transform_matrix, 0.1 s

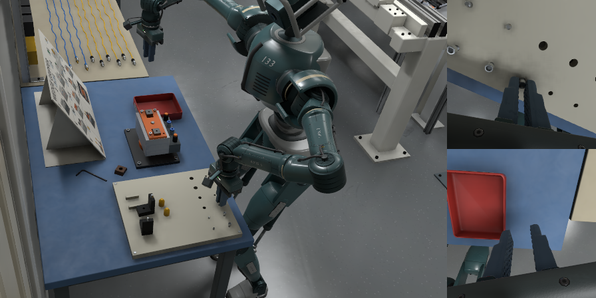R 392 -341 164, 1 0 -100, 29 -96 0, 24. L 311 285 20, -1 0 -100, 26 -97 0, 9. Base. Camera 821 1250 1155, -34 -68 -65, -93 34 13
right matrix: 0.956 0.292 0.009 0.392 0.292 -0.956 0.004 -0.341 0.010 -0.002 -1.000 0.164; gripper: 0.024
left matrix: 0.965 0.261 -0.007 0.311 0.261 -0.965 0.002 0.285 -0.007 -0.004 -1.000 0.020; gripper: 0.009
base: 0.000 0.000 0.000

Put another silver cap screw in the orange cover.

left matrix: 0.967 0.256 -0.006 0.314 0.256 -0.967 0.002 0.279 -0.005 -0.003 -1.000 0.046; gripper: 0.000
